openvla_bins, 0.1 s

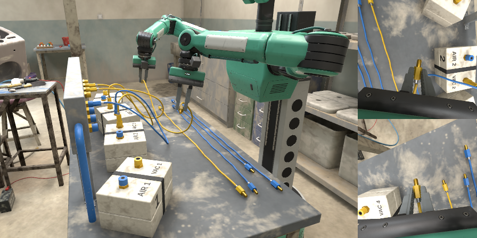R -186 -202 1388, -14 85 51, 98 3 21, 15. L 9 -40 876, -17 98 14, -99 -17 -2, 15. Base. Camera 1270, -1 -93 -36

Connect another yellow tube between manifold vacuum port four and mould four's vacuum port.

125 121 123 117 132 129 1 117 115 137 130 136 137 0 128 128 128
